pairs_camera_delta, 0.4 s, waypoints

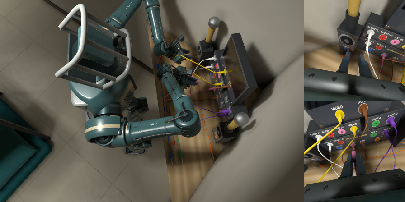R 220 -99 1077, 78 14 61, 12 92 -36, 10. L 204 -258 1150, 76 -2 65, 31 89 -33, 24. Base. Camera 1981, -5 -35 -94

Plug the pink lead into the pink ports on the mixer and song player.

R: position x=+47 y=-30 z=+27 rotation rx=+0.1 ry=+0.2 rz=-0.3 grip=-10 | L: position x=-20 y=-24 z=+63 rotation rx=-0.9 ry=+1.2 rz=-1.4 | base forward=-1 left=+0 turn_left=+0.1
